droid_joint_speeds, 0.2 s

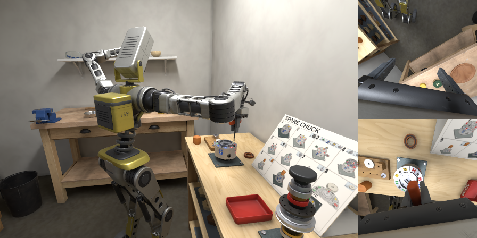R joints 85 97 -77 112 95 -98 -141, 310 -462 186, -1 2 -100, -40 -92 -1, 15. L joints -3 131 30 101 136 -101 29, 331 316 410, 0 0 -100, 0 100 0, 110. Torso joints 434. Base. Camera -552 -799 509, 74 60 -28, 62 -78 -3

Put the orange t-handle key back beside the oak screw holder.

[-0.17, 0.00, -0.14, 0.02, -0.12, 0.24, 0.07, 1.00, 0.00, 0.00, 0.00, 0.00, 0.00, 0.00, 0.00, 0.00, 0.000, 0.000, 0.000, 0.00]
